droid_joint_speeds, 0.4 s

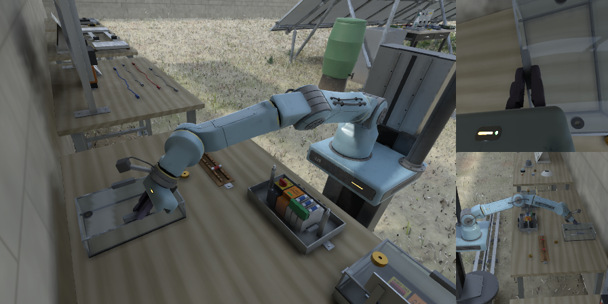R joints -10 71 -36 40 40 41 145, 900 -8 76, 67 1 -74, 1 -100 0, 11. Torso joints 508. Base. Camera 954 437 524, -46 -69 -56, -85 53 5

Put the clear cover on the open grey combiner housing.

[-0.03, -0.16, 0.02, 0.12, -0.07, 0.12, -0.13, 0.91, 0.000, 0.000, 0.000, 0.000]
